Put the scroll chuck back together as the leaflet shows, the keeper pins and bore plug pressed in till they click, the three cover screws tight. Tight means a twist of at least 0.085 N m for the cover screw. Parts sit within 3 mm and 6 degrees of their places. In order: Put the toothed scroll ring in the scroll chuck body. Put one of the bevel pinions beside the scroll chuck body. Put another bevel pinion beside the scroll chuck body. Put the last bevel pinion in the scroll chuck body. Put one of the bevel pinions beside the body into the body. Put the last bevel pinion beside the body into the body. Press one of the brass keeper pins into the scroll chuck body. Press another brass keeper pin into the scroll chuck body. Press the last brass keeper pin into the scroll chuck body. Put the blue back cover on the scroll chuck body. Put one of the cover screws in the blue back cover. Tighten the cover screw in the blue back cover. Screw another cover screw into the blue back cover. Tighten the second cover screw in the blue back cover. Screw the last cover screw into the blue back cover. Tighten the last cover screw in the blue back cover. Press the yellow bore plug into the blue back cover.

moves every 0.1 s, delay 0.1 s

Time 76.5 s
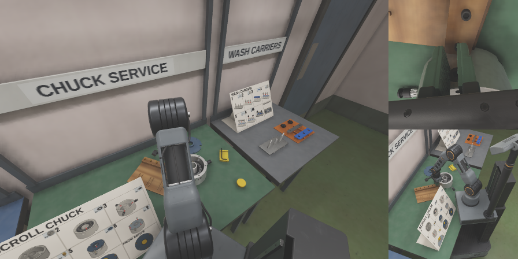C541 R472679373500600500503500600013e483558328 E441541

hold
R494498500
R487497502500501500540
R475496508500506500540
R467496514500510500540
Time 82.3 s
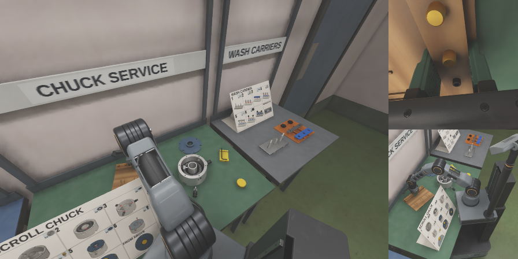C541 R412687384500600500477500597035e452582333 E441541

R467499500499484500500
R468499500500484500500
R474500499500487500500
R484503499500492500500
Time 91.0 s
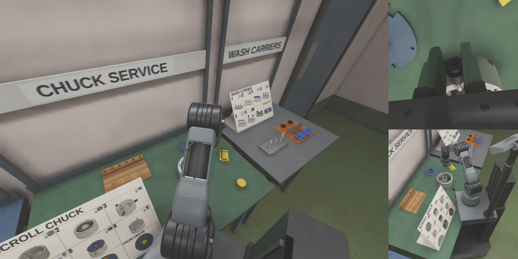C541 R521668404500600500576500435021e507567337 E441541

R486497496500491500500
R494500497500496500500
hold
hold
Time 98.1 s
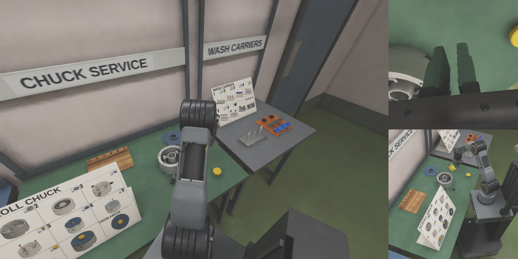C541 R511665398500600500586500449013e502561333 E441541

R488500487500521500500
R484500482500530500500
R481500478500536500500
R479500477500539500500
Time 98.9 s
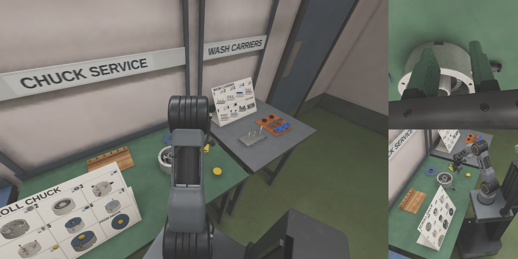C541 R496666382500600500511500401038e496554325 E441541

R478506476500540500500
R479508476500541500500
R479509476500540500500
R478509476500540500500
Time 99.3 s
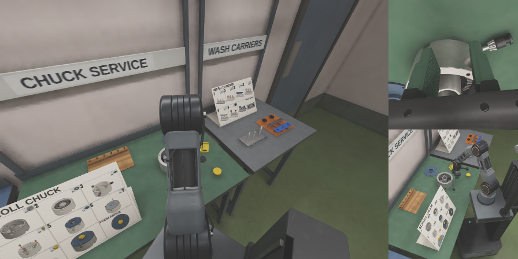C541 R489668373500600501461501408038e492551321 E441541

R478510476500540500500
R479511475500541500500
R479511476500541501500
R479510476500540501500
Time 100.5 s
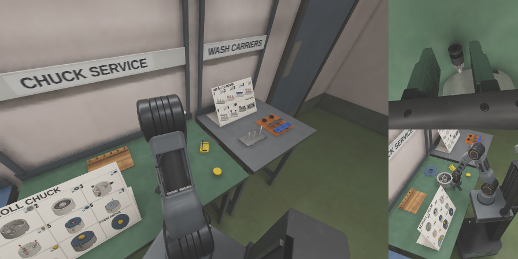C541 R469678350500600500401500511038e481551318 E441541

R501503503
R501507505
R501514508
R501519509
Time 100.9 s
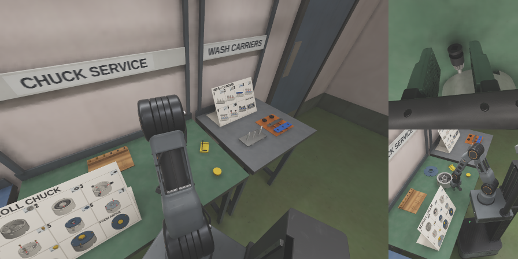C541 R469680352500600500401500511038e481552319 E441541

R501520506
R501517503
R500513501
R500510500
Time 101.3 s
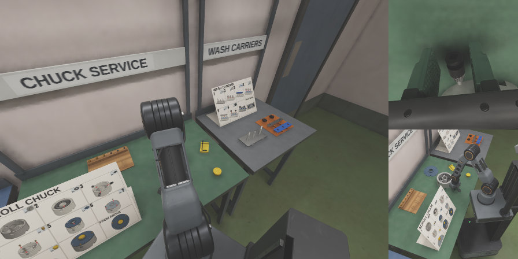C541 R470687354500600500401500511038e479558327 E441541

hold
hold
R500500500
R500500500500500500462
hold
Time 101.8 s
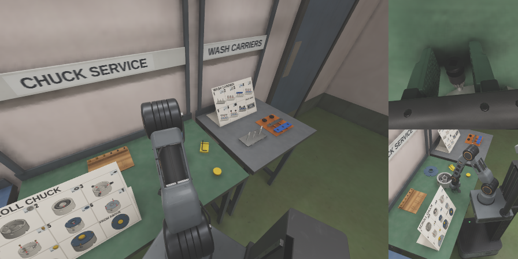C541 R470690354500600500401500511038e478559329 E441541

hold
hold
hold
hold
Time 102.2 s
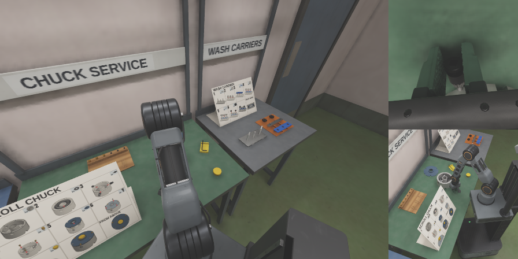C541 R470690354500600500401500511022e478559329 E441541

R500497499
R500492497
R499487495
R499485495
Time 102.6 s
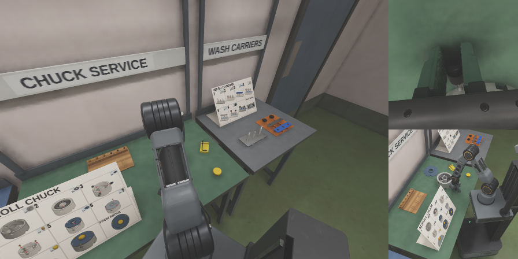C541 R470688353500600500401500511021e479558327 E441541

R500488497
R500494498
hold
hold
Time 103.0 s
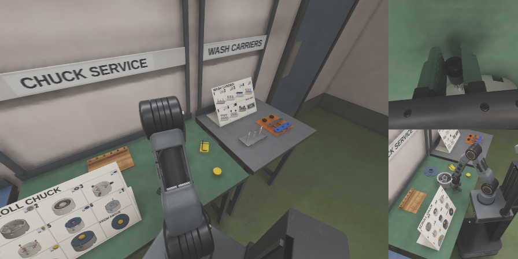C541 R469684352500600500401500511021e479555323 E441541

hold
R501493501
R502485502500499500500
R504472502500497500500
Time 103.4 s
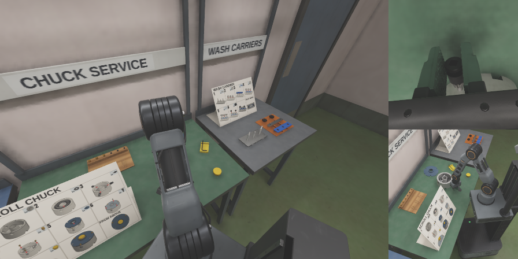C541 R470682352500600500401500511021e480554322 E441541

R506463503500493500500
R514464507500483500500
R521473512499472500500
R524486515499466500500
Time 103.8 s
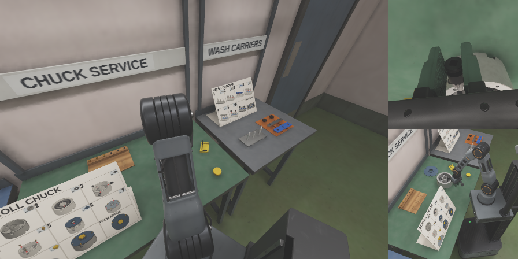C541 R474668355500600500400500493021e485547312 E441541

R523495514500467500500
R518500511500476500500
R512500508500486499500
R506500504500493499500
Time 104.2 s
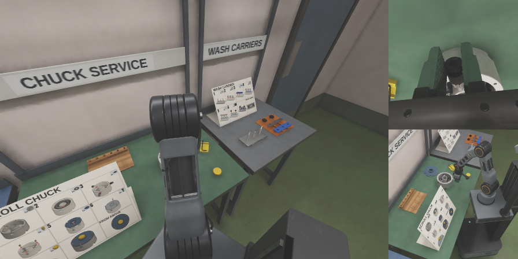C541 R482666360499600500411499455021e490547312 E441541

hold
hold
hold
R500505500
R501512498
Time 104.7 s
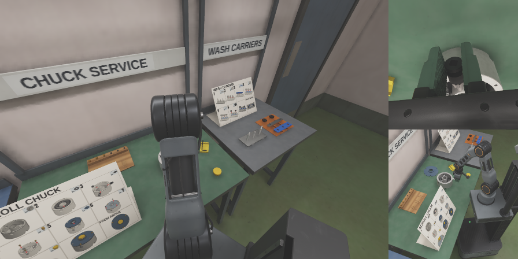C541 R483666360500600500413500451021e490547312 E441541

R501521497500501500500
R501526497
R499524500
R497518504
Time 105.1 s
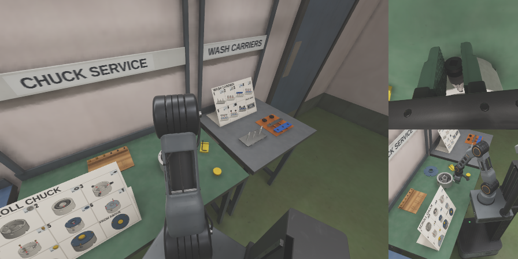C541 R484674359500600499412500452021e489550319 E441541

R495509509
R493503513
R492499516
R491499516
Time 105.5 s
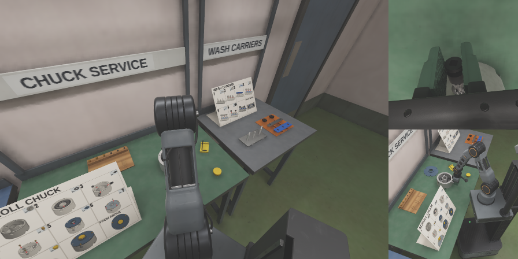C541 R482679363500600499412500452021e488554324 E441541

R492499514
R494500511501501500510
R496500507501500501509
hold
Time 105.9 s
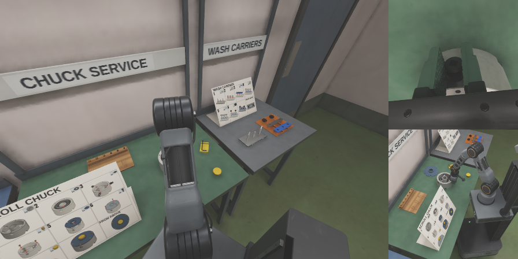C541 R478679368500600500412500452021e486556326 E441541

R500500500500500500500
R501500499
R502500495
R505500491
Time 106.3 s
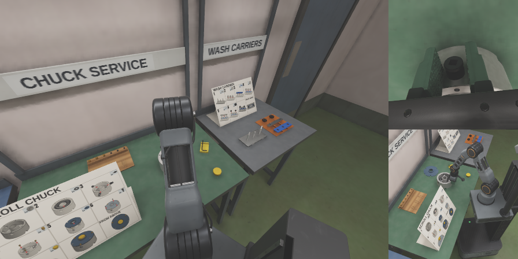C541 R478679369500600500412500452030e486556327 E441541

R506500489
R506500489
R504500493
hold
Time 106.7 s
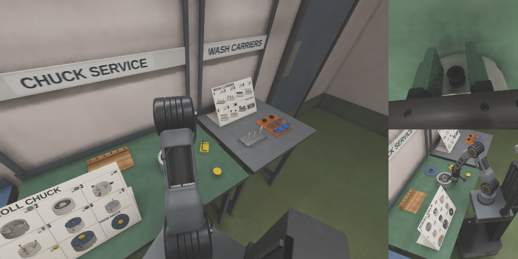C541 R480679365500600500412500452030e487555325 E441541

hold
R500500500500500500483
hold
hold
hold
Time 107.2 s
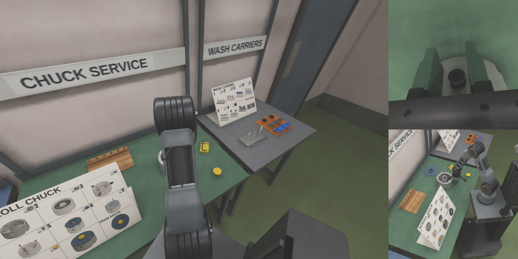C541 R481679364500600500412500452030e487554325 E441541

hold
hold
R499500501
R498500503
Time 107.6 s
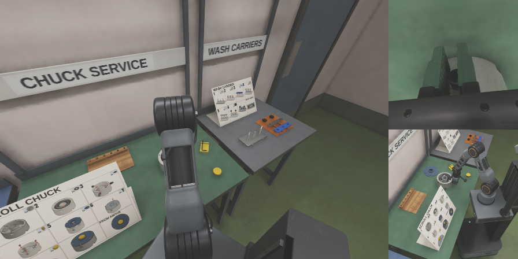C541 R481679364500600500412500452013e488554325 E441541

R497500506
R496499508
R495499509
R495500509
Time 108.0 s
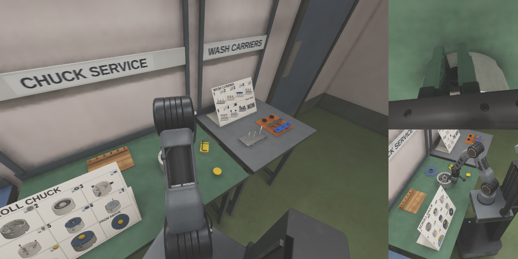C541 R479679367500600500412500452013e487555325 E441541

R496501507
R498500504
hold
hold
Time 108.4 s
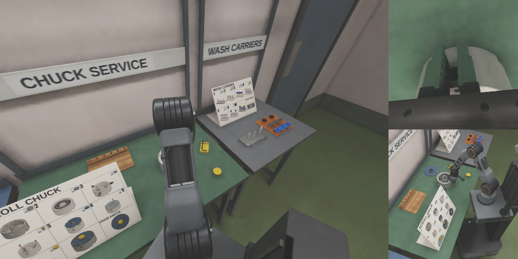C541 R478679369500600500412500452013e486556327 E441541

R502498497
R504494493
R505482491
R504471492
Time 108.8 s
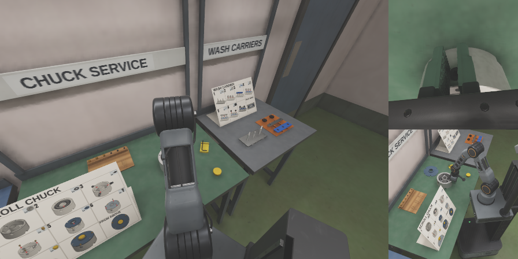C541 R479677367500600500412500452013e487555325 E441541

R502464496
R501465498
R500473500
R500483500
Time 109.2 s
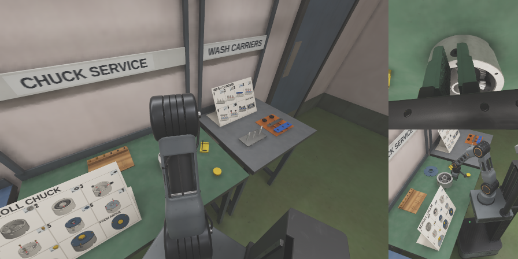C541 R480663365500600500412500452013e489548314 E441541

R500492501
hold
hold
hold
B504500500
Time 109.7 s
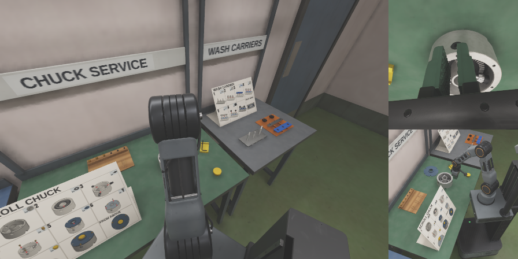C541 R480660366500600500412500452013e490546311 E441541

B515500500
B531500500
B545500500
B553500500
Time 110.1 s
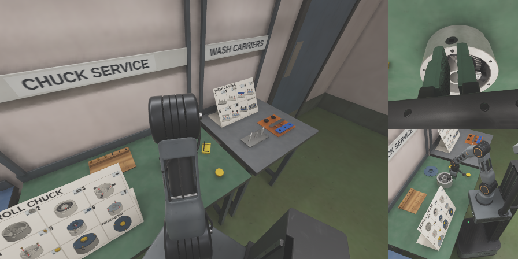C540 R480660366500600500412500452013e489546311 E441541

B555500500
B552500500
B541500500
B526500500
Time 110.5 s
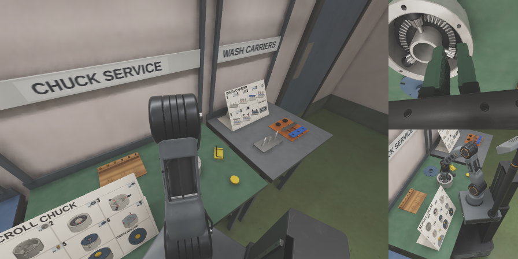C541 R480660366500600500412500452013e490546311 E441541

hold
hold
hold
hold
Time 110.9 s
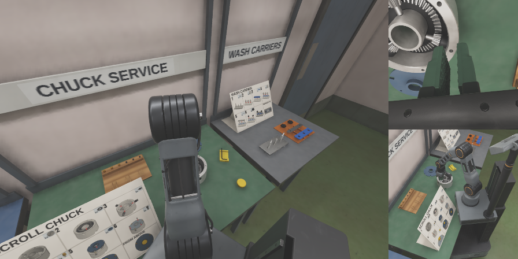C541 R480660366500600500412500452013e490546311 E441541

hold
hold
R495501501500497500513
R487502503500493500500
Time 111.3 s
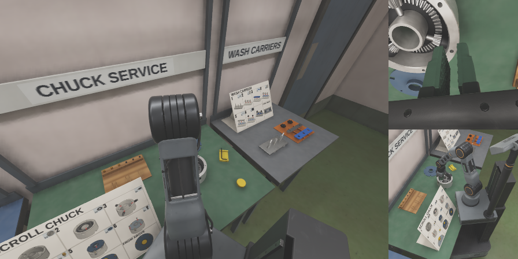C541 R480660366500600500412500452013e489546311 E441541

R475505505500487500500
R464507507500481500500
R451509511500474500500
R443510512500470500500
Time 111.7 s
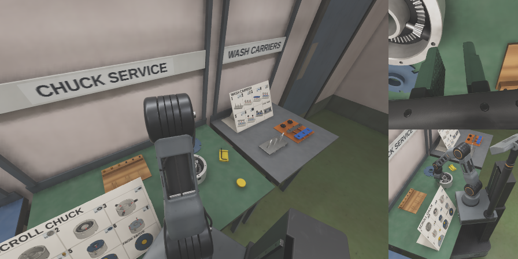C541 R470662368500600500422500437026e485548314 E441541

R438511513500467500500
R437511513500467501500
R437511514500466501500
R437511513500466501500
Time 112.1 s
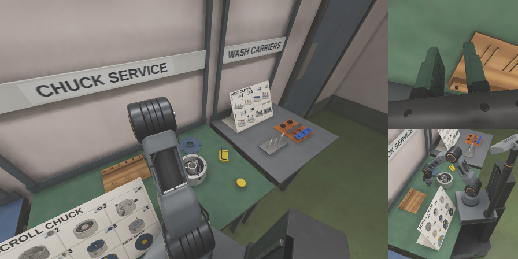C541 R446666373500600500458500409026e473555321 E441541

R436512513500466500500
R437512513500467500500
R438511514500467501500
R440510513500468501500
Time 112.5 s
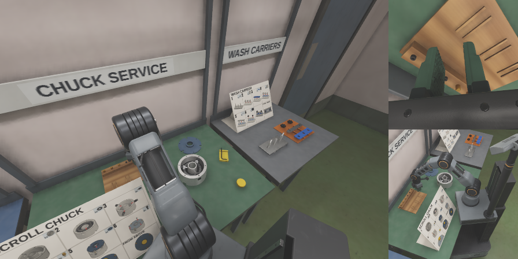C541 R419671378501600500505500400026e459567326 E441541

R447510512500472501500
R457508510500477501500
R470505507500484501500
R482503504500490500500
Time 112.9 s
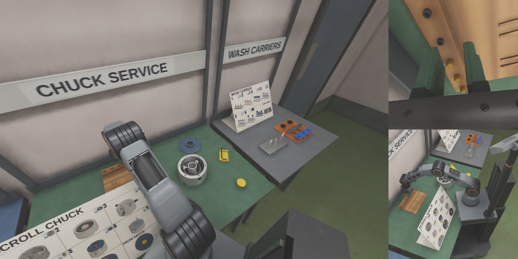C541 R397675383500600500544499410026e447582330 E441541

R492502502500495500500
hold
R500500500
hold
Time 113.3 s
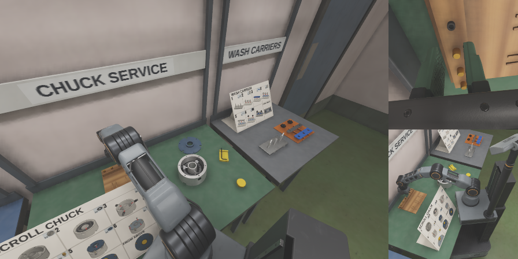C541 R392676384500600499553499415026e445587330 E441541

R499500500
R497502498
R493505495
R489511492
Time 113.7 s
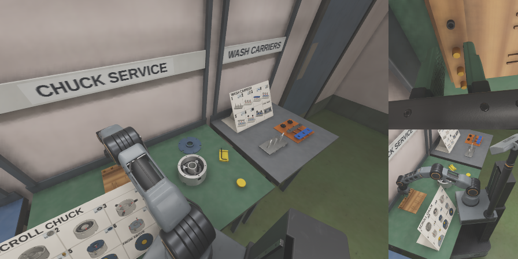C541 R391677383500600499552499415026e444587330 E441541

R488515492
R492515495
R497512498
hold
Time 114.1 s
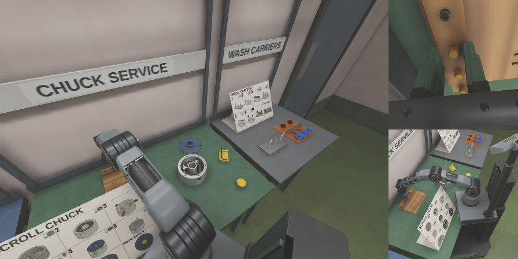C541 R388682380500600500552499415026e442591330 E441541

R500502500
hold
R501500500500500500474
hold
R500500500
hold
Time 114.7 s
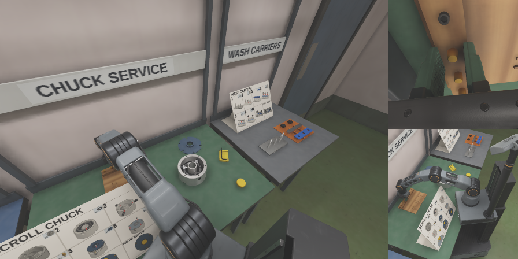C541 R388684380500600500552499415026e441592330 E441541

hold
hold
hold
hold
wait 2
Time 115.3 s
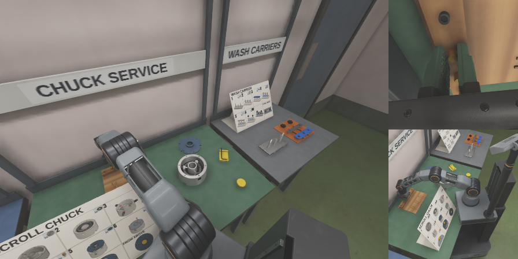C541 R388684380500600500552499415012e441592330 E441541

hold
hold
R500497500
R500491500
R500487500
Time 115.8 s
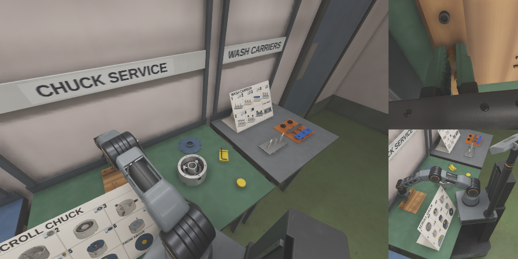C541 R388683380500600500552499415011e441592330 E441541

R500486500
R500490500
R500494500
hold
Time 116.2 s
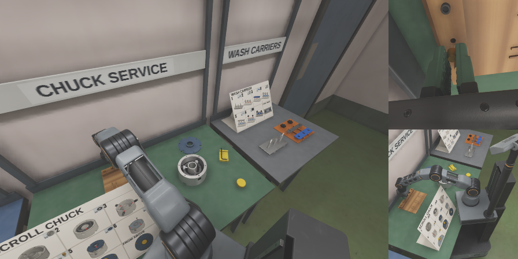C541 R388678380500600500552500415011e442589329 E441541

hold
hold
R506499499
R514497497
R528494494
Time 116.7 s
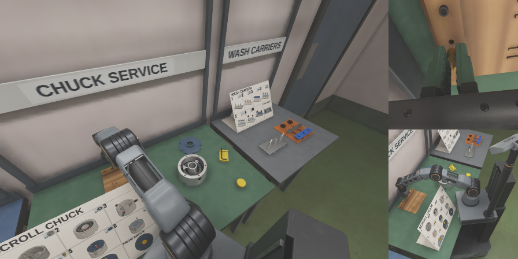C541 R389678380500600499552499415011e443588329 E441541

R540491492
R551489490
R558488488500500500500
R562487486
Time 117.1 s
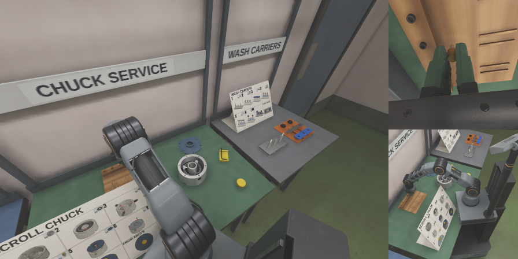C541 R407674376500600500552500415011e451575327 E441541

R562486486
R562487487
R562487487
R562487487
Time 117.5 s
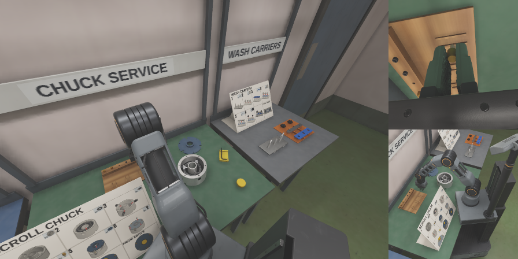C541 R433668371499600500552501415011e465560322 E441541

R562487487
R563487487
R563488487
R563490487
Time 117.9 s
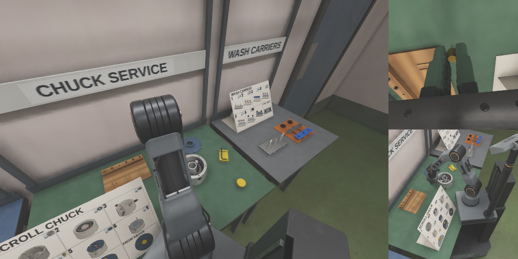C541 R459663365499600500552501415011e479550315 E441541

R563495488
R563501488
R562507488
R554512489
